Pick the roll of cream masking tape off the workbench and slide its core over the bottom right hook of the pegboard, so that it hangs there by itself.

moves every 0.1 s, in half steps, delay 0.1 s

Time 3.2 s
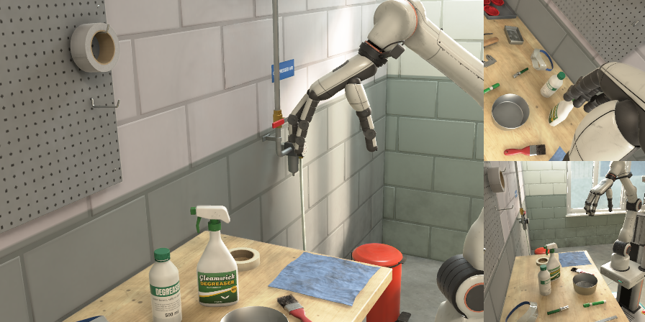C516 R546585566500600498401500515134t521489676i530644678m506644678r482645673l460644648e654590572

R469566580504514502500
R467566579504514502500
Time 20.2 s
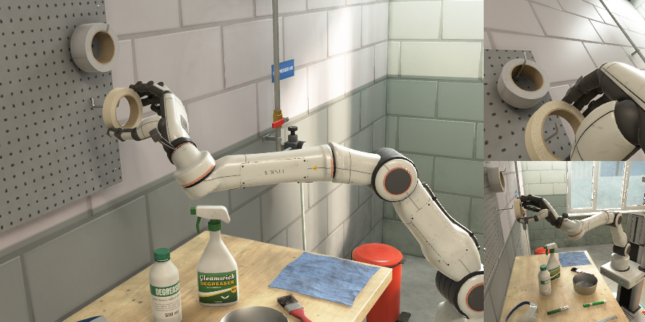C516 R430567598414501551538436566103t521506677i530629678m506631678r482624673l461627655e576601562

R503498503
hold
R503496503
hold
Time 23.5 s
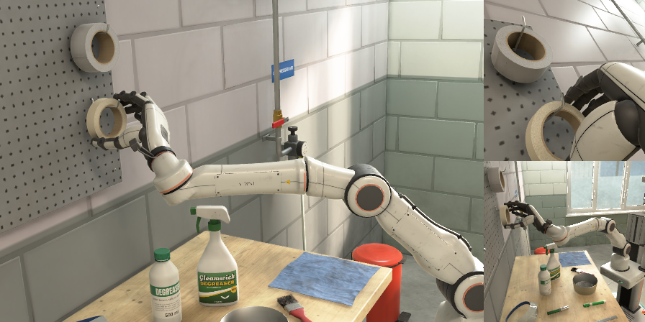C516 R417574611414501551538436566113t521500677i530634678m506635678r482630673l462629654e564611566

Rt501500500
R506500501t501495500i500506500m500506500r500506500l499507497
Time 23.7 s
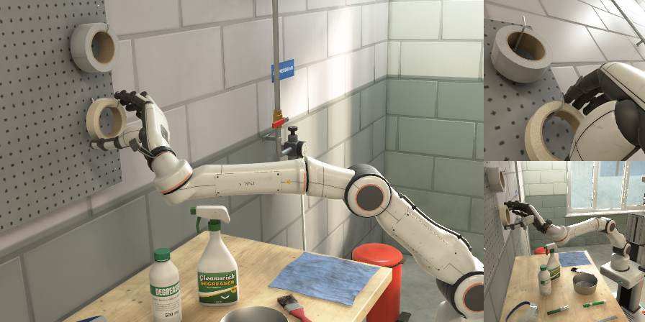C516 R417574611414501551538436566121t521495677i530637678m506638678r482638673l461637651e564611566

R513498495t500491499i500509499m500510500r500510500l500508496
R523496488
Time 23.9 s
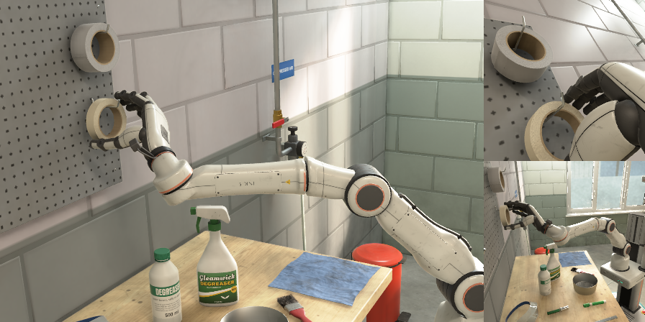C516 R417575611414501551538435566123t521494677i530639678m505639678r482639673l461639650e564611566

R534496482i500504499
R544498476
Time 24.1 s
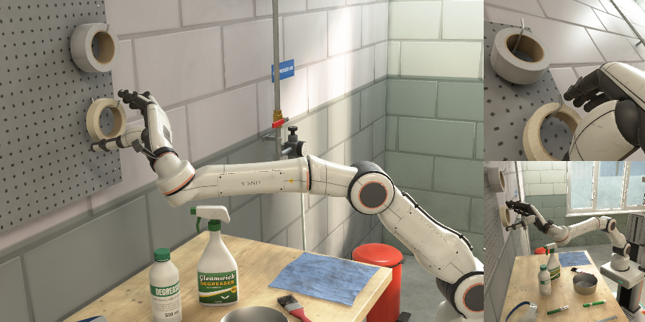C516 R419574610414500551538436566136t521487676i530646678m505646678r482647673l461645647e566609565

R552498471i500501500
R558498469
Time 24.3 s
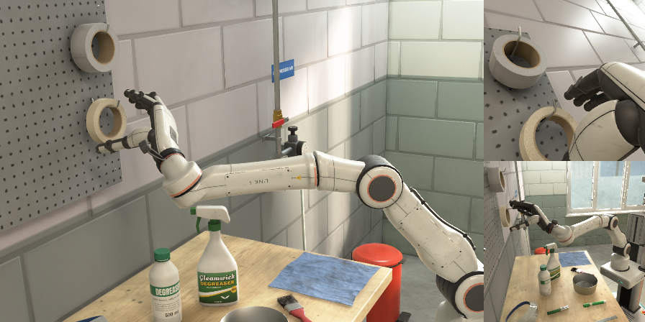C516 R424575607414500550538435566136t521486676i530647677m505647678r482648673l461646647e571605565

R558496469
R552498472
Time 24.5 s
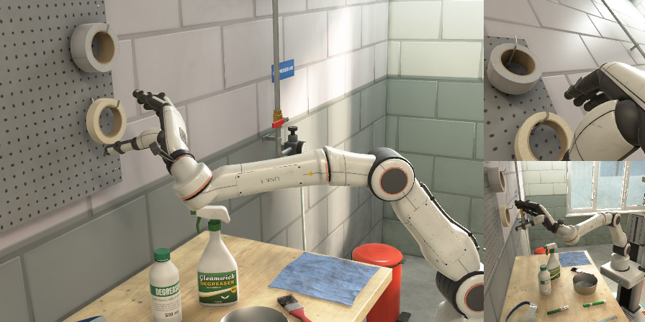C516 R430575604414500550538435566136t521486676i530648677m505647678r482648673l461646647e577601564

R543498477
R531498483
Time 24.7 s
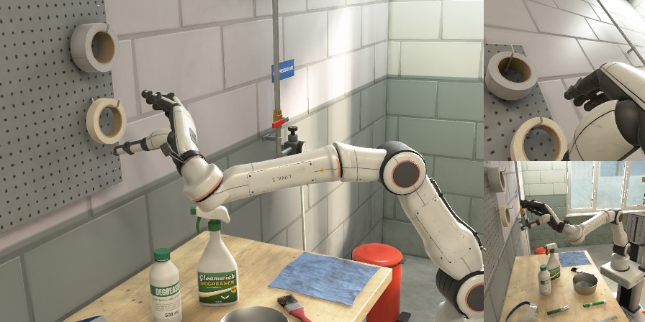C516 R436574600414500550538435566136t521486676i530648677m505647678r482648673l461646647e582597563

R522498490
R513500495
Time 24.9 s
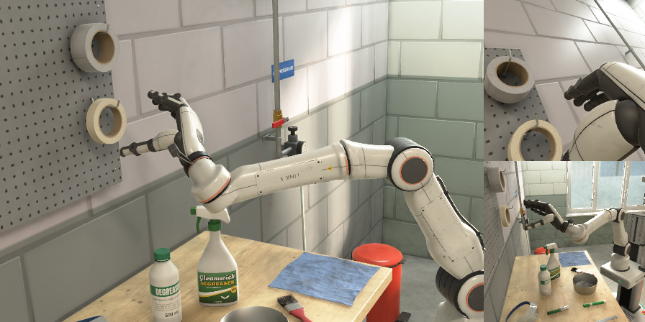C516 R439574598414500550539435566136t521486676i530648677m505647678r482648673l461646647e585596563

hold
hold
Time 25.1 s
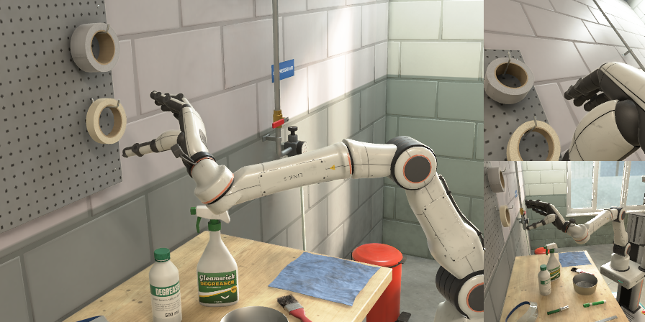C516 R440575597414500551538436566136t521486676i530648677m505647678r482648673l461646647e586595563

hold
hold
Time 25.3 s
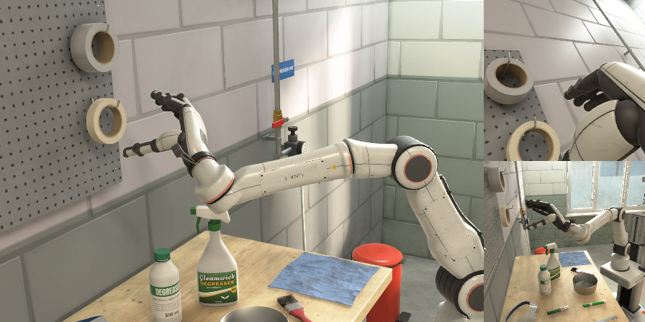C516 R441575597414501551538436566136t521486676i530648677m505647678r482648673l461646647e586595563

hold
hold
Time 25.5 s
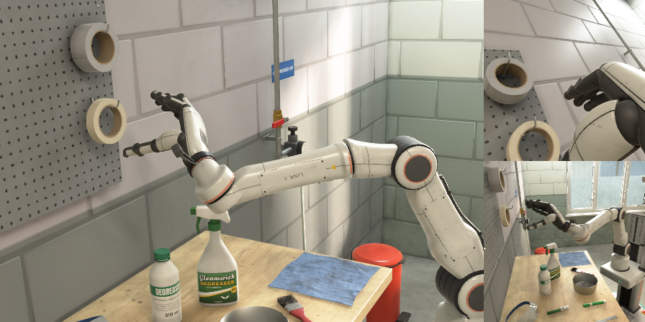C516 R441575597414501551538436566136t521486676i530648677m505647678r482648673l461646647e586595563

hold
hold
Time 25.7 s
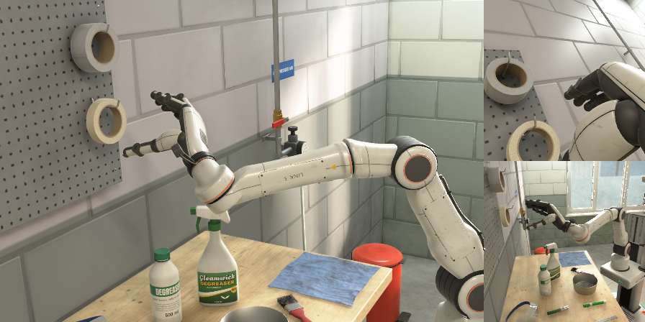C516 R441575597414501551538436566136t521486676i530648677m505647678r482648673l461646647e586595563

hold
hold
